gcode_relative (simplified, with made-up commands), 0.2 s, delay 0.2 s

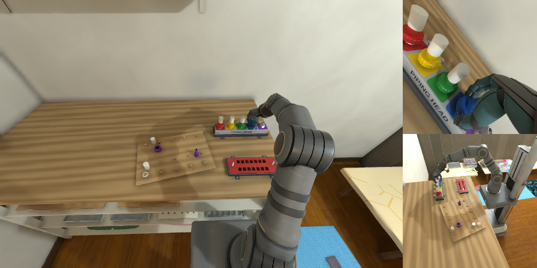R 594 -123 64, -3 -2 -100, 99 13 -3, 38, tips 13 14 105, 20 65 106, 6 65 106. Base. Camera 20 156 583, 70 -2 -72, -3 -100 0

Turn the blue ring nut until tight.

G91 G1 X-0.2 Y0.1 Z-0.5 A0.2 B0.0 C10.3 S27.2
M100 (thumb) -0.5 -3.5 0.1
M100 (index) 0.0 -2.9 0.0
M100 (middle) 0.0 -2.9 0.0
